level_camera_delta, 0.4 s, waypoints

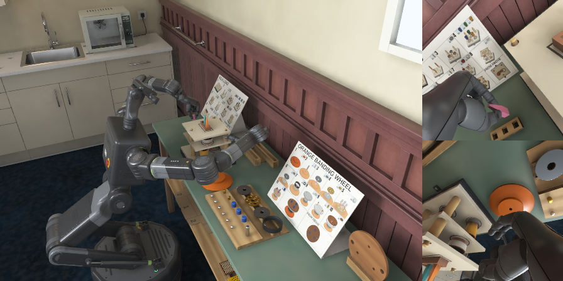R 38 919 1509, -74 9 67, -2 99 -15, 52, tips 15 13 124, 24 80 125, 6 81 125, -10 41 66, -22 39 59. L -138 942 1864, 0 100 0, -93 0 -36, 0, tips 15 -36 124, 16 -56 125, 6 -44 68, -10 -40 60, -21 -40 54. Base. Camera 1120, -2 51 86, 100 4 0

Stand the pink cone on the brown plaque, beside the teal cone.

R500500500500500500501t500501500i500499500m500500500r500500500l501500500 L526421442500503500500t502489497i502511496m500500496r500499497l500499497 B500500500
